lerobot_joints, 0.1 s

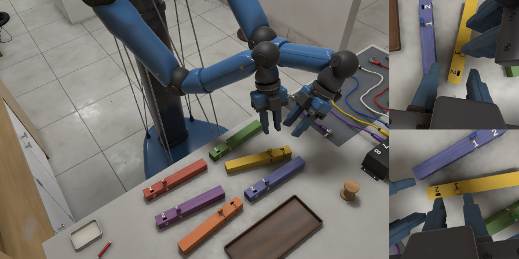R joints -30 28 97 -18 -112 46, 571 -5 945, 32 -14 -94, -41 -91 -1, 27. L joints -4 39 73 39 -112 -93, 612 44 941, -14 -57 -81, -93 35 -9, 39. Torso joints 637. Camera 970 -519 1688, -56 34 -75, 62 78 -10
{"right_j1.pos": -30.0, "right_j2.pos": 28.3, "right_j3.pos": 97.3, "right_j4.pos": -17.7, "right_j5.pos": -112.1, "right_j6.pos": 45.7, "right_grip.pos": 29, "left_j1.pos": -4.5, "left_j2.pos": 38.5, "left_j3.pos": 72.8, "left_j4.pos": 39.0, "left_j5.pos": -112.3, "left_j6.pos": -92.9, "left_grip.pos": 42, "t1.pos": 637.2}

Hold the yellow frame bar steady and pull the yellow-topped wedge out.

{"right_j1.pos": -29.9, "right_j2.pos": 28.5, "right_j3.pos": 97.7, "right_j4.pos": -17.8, "right_j5.pos": -112.7, "right_j6.pos": 45.4, "right_grip.pos": 29, "left_j1.pos": -4.5, "left_j2.pos": 38.8, "left_j3.pos": 73.1, "left_j4.pos": 39.2, "left_j5.pos": -112.7, "left_j6.pos": -92.5, "left_grip.pos": 42, "t1.pos": 611.8}
